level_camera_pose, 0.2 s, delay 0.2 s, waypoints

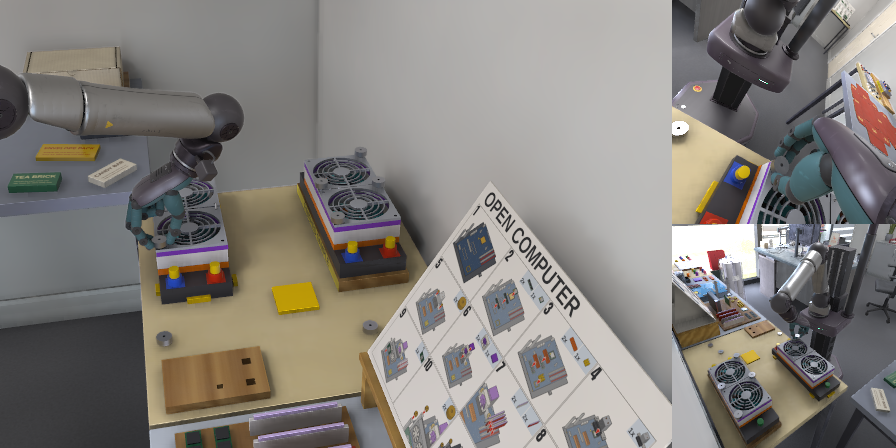R -278 749 1106, 1 100 -1, -98 1 -18, 18, tips 14 31 124, 24 64 124, 6 63 124, -10 40 63, -21 40 57. Base. Camera 848, 1 54 84, 100 -2 0
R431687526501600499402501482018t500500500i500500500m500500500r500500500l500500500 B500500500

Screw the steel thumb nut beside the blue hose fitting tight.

R430687526500600500408500539003t502510498i499497499m500497499r500500498l501500498 B499500500
